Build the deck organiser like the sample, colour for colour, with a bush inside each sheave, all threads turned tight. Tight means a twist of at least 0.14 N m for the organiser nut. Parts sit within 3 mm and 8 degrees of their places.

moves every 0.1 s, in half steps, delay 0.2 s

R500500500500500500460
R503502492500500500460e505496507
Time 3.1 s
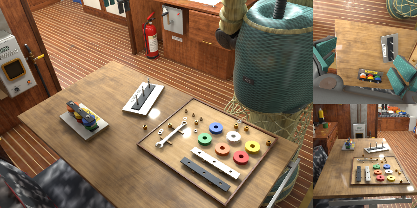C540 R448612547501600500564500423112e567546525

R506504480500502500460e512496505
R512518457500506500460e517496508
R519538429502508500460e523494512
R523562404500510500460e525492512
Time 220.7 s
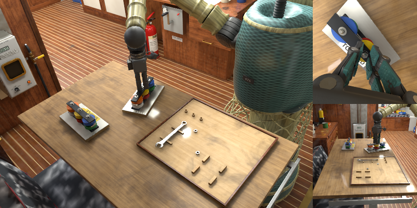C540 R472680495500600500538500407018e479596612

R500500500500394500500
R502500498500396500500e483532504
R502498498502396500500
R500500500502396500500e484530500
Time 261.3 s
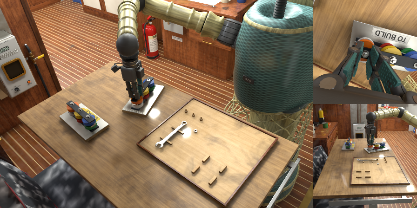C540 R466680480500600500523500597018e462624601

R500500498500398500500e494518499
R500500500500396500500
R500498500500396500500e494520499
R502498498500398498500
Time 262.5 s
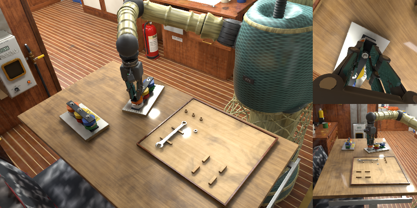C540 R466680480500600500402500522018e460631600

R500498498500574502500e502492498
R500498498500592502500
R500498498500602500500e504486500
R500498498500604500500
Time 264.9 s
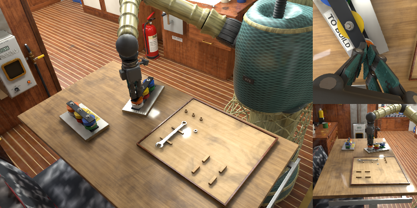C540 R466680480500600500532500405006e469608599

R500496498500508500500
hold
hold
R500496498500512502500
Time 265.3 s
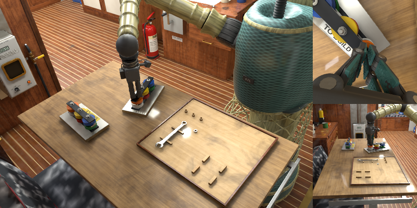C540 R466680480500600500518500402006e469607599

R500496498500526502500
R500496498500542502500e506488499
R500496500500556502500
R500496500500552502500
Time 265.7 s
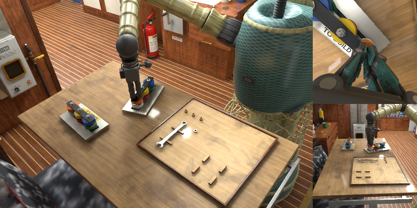C540 R466680480500600500505500400006e470606599

R500496500500538500500e504490498
R500496498500520500500
hold
hold
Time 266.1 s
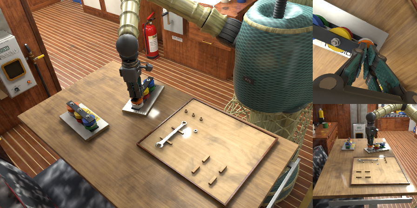C540 R466680480500600500473500404006e471603599

R500496500500502502516
hold
hold
R502500498
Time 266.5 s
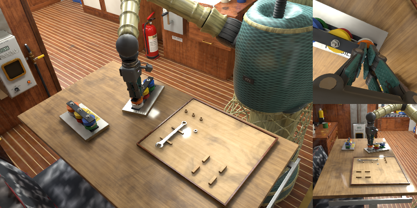C540 R466680480500600500471500404019e471603599

R502498498
R502482500
R502466498500498500500
R511466493500492500500
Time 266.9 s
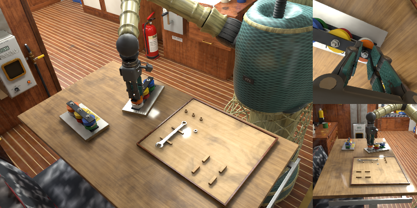C540 R466679480500600500471500404022e472602599

R519478486500482498500e501498490
R537490475500462498500e496502478
R554498463500446500500e493500465
R569500452500432500500e493498451
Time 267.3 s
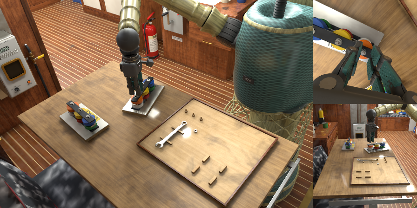C540 R469673478500600500481500402022e472601597

R578498445500422500500e492498441
R580500445500420500500e492500437
R580500445500420500500e494500435
R580500445500420498500e495504431
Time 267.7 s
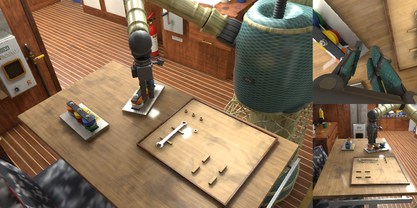C540 R484673468500600500534500406022e471600584

R580500443500418498500e497504429
R580502443500418498500e499506428
R580504445500420500500e499510424
R580514445500420500500e498516419
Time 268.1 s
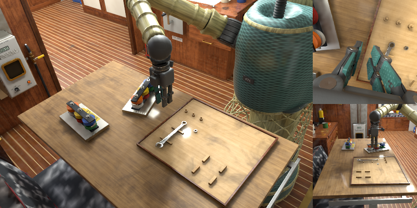C540 R501673456500600500582500443022e470601569

R578532445500420498500e498524417
R571556451500428498500e496534419
R560570458498438498500e495540427
R543558470498456498500e495534447
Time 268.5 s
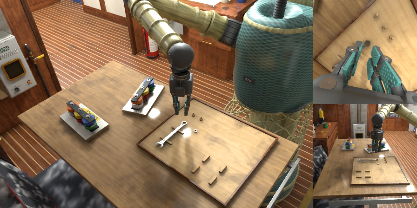C540 R518678444500600501600500499022e470605550

R526538482500474500500e497522468
R513518493500488500500
hold
hold
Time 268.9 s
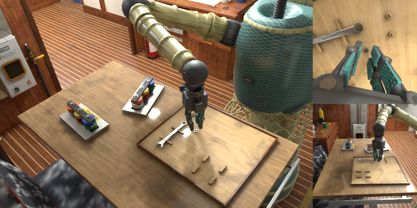C540 R526689438500600501596500528022e469610541

hold
hold
hold
R500504502
R500508502498498500500
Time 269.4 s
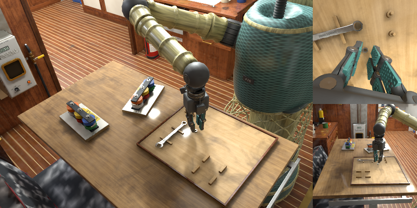C540 R526689438500600500596500528022e469611542

R502510502
R502510502500498500500
R500510500
R500510498
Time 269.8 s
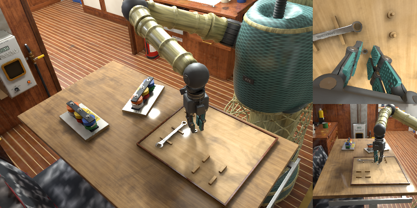C540 R526691439500600500596500530022e469611542

R500510500
R502510500
R500510500
R500510500
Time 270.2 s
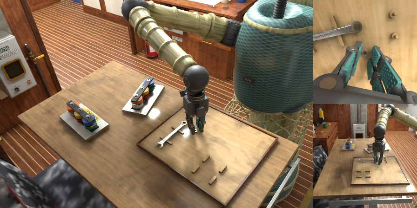C540 R526693439500600500595500530022e469612541

R500510500
R502510500
R502510500e496510498
R500510500
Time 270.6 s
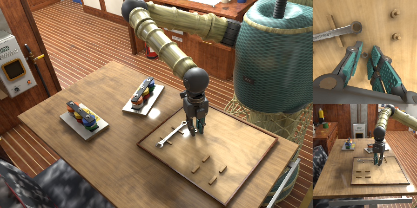C540 R526696439500600500595500530022e468613541

R500500500
hold
hold
hold
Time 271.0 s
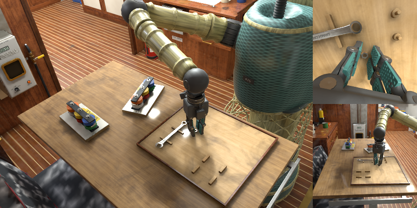C540 R526696439500600500595500530022e468613541

hold
hold
R500500500500500500485
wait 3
R500494500
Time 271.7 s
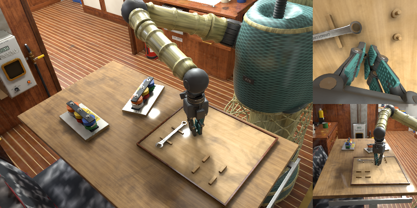C540 R526696439500600500595500530008e468613541

R500480500
R500460502500498500497
R495432510500494500500
R486412523500486500500e504470543
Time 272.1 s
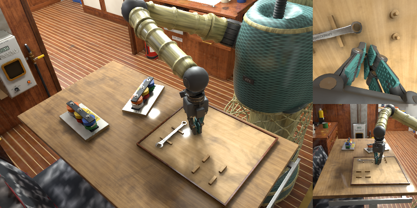C540 R526692439500600500595500530008e469611542

R470412543500472500500e494484564
R456434564502458500500e482504583
R442462583502446500500e474522600
R435486594502438500500e469540612
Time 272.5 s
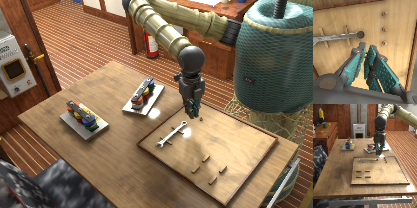C540 R520674448500600500587500549008e468607556

R432498600502436500500e473548618
R432500602502434500500e480550619
R432500602502434500500e486554621
R430502602502434498500e492558620
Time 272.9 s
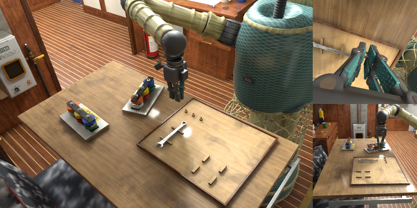C540 R506672469500600499555501583008e462617581

R430504600502434498500e501554617
R430502600502434500500e509550613
R434500600502436502500e515550610
R437502594502440500500e520546600
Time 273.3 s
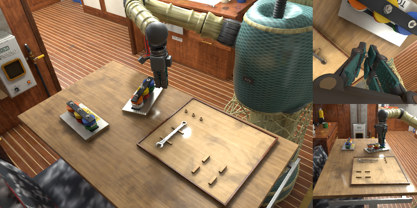C540 R490672491501600499509501600008e462629607

R446506577502448500500e520538582
R460510556502460500500e516530560
R477516534502476500500e509526535
R488518517502488500500
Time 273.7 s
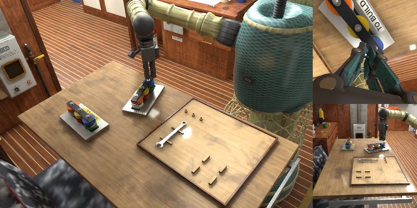C540 R479673508500600499471501596008e467637625

hold
hold
R502500498
hold
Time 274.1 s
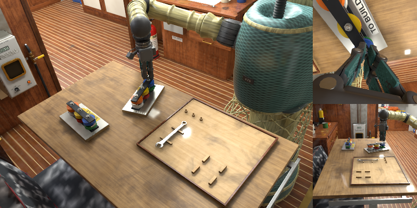C540 R477676510501600500466500594008e467640628

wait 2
R502500500
R502502500
R502506500
R500508498
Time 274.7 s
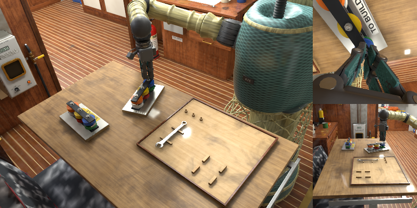C540 R478676510500600500466500594008e467640628

R500508498
R500506500
R502506500
R502508500
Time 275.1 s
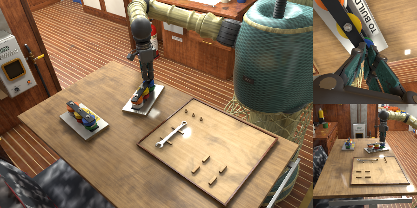C540 R477678510500600500466500594008e467640628

R500506500
hold
hold
R500502498500528502500
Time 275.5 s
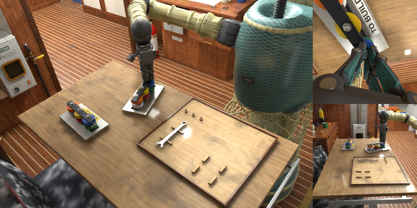C540 R478679510500600500466500594008e467640628

R500502498500558502500
R500502498500580500500e502496504
R500502498500594500500
R500502498500602500500e502494502
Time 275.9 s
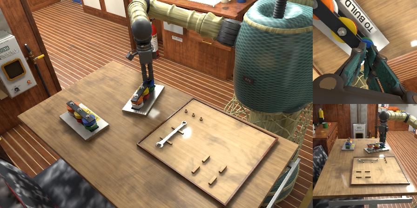C540 R478679510500600500503500600008e468639628

R500502498500604502500
R500502498500602502500e502494502
R500502498500602500500
R500502498500602500500
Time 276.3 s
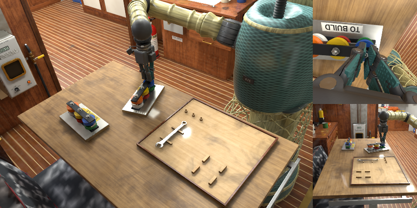C540 R478679510500600500571500571008e468638629

R500502498500604502500e502494502
R500502498500602502500
R500502498500602500500
R498502498500602500500e502494502
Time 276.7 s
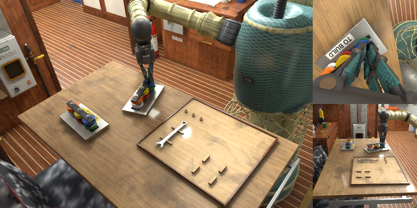C540 R478679510500600500600500502008e469636629

R498502500500602502500
R498502500500604502500
R498502500500604502500e504492504
R498502500500602500500
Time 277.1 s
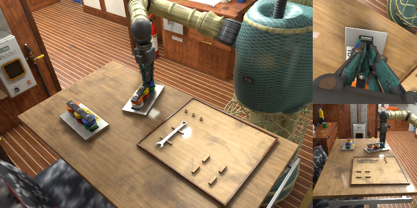C540 R478679510500600500574500432008e470633629

R498502500500602500500e502496502
R498502500500602502500
R498502500500602502500
R498502500500604502500e504490502
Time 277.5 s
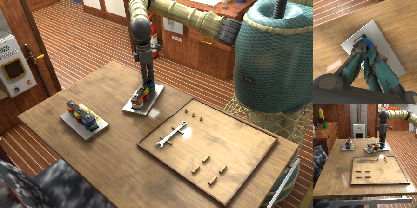C540 R478679510500600500507500400008e470632629

R500502500500604502500
R500502500500602502500e504492502
R500502500500602502500
R500502500500596500500
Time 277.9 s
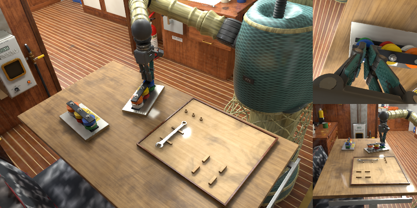C540 R478679510500600500436500423008e471629630

R500502500500560500500
Re498504500
hold
hold
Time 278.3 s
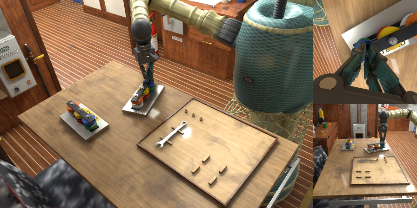C540 R478679510500600500408500460008e472628630

R500500500500500500500
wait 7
R500500500500496500510
R500500500500478500500
R500500500500454500500
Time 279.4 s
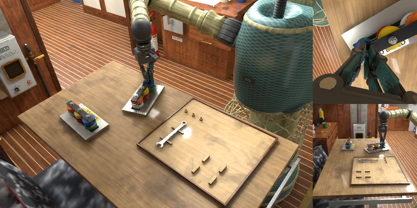C540 R478679510500600500409500459008e472628630

R500500500500428500500e496510498
R500498498500408500500
R500498498500400500500
R502498500500398500500e496512498
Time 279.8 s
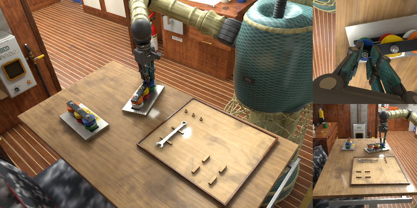C540 R477679510500600500440500420018e471629630

R502498500500398500500
R500500500500398500500e496512498
R500500498500398500500
R502500498500398500500e496510498
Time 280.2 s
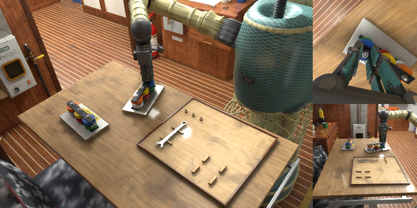C540 R477679510500600500512500401018e470632630

R502500500500398500500
R502500500500398500500e496512498
R500500500500398500500
R500500498500398500500e496510498
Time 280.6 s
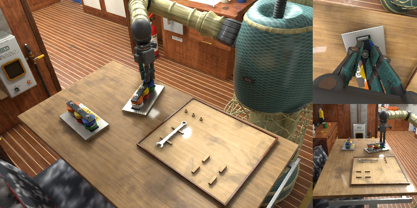C540 R477679510500600500578500437018e470634630

R502500498500398500500
R502498500500398500500e496512498
R500498500500398500500
R500500500500398500500
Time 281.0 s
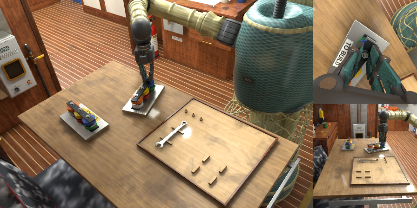C540 R478679510500600500600500509018e469636629

R500500498500398500500e496510498
R502500498500398500500
R502500500500398500500
R502498500500398500500e496512498
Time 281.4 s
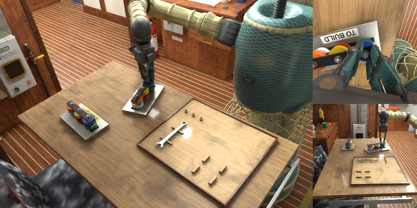C540 R477679510500600500565500576018e468638629

R502498500500400500500
R500502498500398500500
R500500498500398500500e496510498
R502500498500398500500
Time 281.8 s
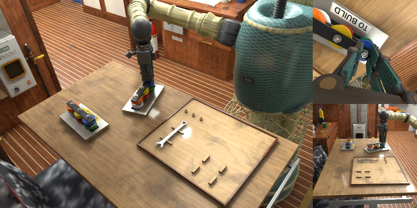C540 R477679510500600500495500600018e468640629

R500500500500398500500
R500498500500398500500e498508500
R502498500500398500500
R502500498500398500500
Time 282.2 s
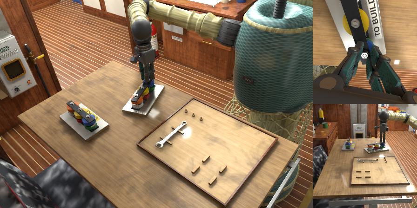C540 R477679510500600500427500568018e467642628

R500500500500418500500e498508498
R500500500500458500500
R500500498500488500500
hold
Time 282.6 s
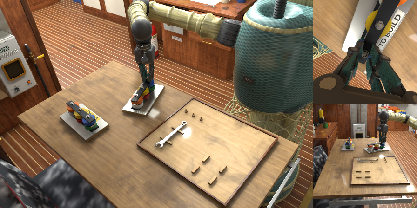C540 R477679510500600500402500518018e467643628

hold
R502500500500528500482
R502500500500558500500
R502498498500580500500e500498500
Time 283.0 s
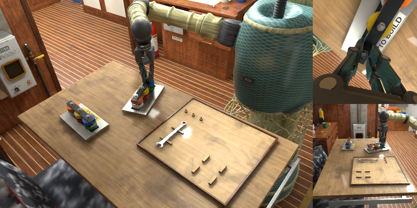C540 R477679510500600500403500525018e467643628

R502498498500594500500
R502498498500600500500
R502496498500604502500e502490500
R502496498500606500500
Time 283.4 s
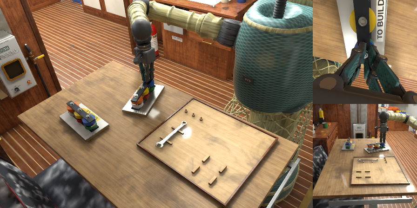C540 R478679510500600500440500580008e467641628

R500496498500606500500
R500496498500604502500e502492500
R500496498500604500500
R500496498500606500500
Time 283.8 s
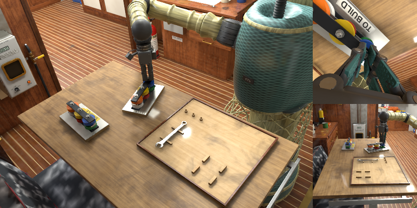C540 R478679510500600500514500599008e468639629

R500496498500606502500e502492500
R500496498500604502500
R500496498500604502500
R500496498500606502500e502490500
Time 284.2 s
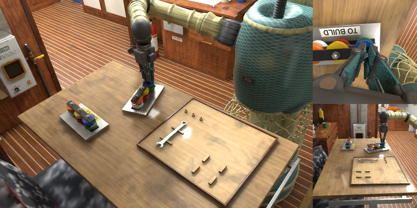C540 R478679510500600500580500560008e468638629

R500496498500606502500
R500496498500604500500
R500496500500604500500e502494498
R500496500500606502500
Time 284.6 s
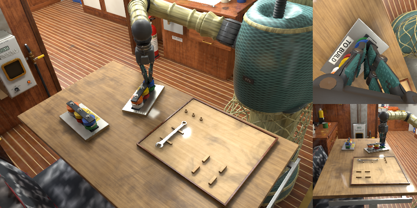C540 R478679510500600500599500485008e469635629

R500496500500604502500
R500496500500604502500e504488500
R500496500500606500500
R500496500500606500500e502492496
